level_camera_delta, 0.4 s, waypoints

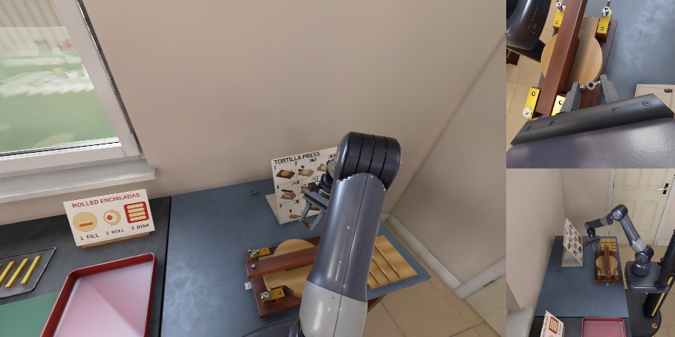R 201 611 458, -43 82 -39, -69 -1 72, 39. Base. Camera 1566, 0 61 79, 100 0 0

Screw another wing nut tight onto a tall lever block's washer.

R589493474500473500489 B500500500
